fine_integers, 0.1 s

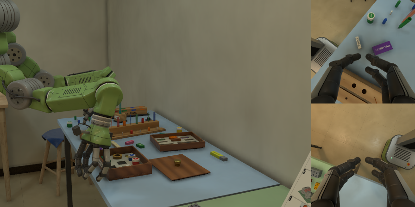R 302 -506 128, -31 -13 -94, -39 92 0, 10, tips 18 -13 147, 18 13 147, -18 29 147, -18 -31 147. L 497 306 90, -25 34 -90, 81 58 -1, 10, tips 18 13 147, 18 -13 147, -18 -67 146, -18 13 146. Base. Camera 90 -1535 572, 38 90 -21, 92 -39 1
30200,-50647,12765,5528,-27474,999,953,1843,-1302,14668,1842,1251,14653,-1842,2929,14684,-1842,-3126,14679,49699,30553,8952,-12496,-24304,-2719,995,1842,1304,14663,1842,-1291,14670,-1842,-6700,14647,-1842,1319,14634,0,0,0

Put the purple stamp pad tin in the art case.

30196,-50631,12779,5525,-27458,1012,972,1844,-1270,14704,1842,1331,14723,-1842,2883,14673,-1842,-3135,14673,50045,36015,8576,-9401,-25574,-2048,969,1842,1334,14659,1842,-1350,14714,-1842,-6739,14635,-1842,1357,14599,16,17,1
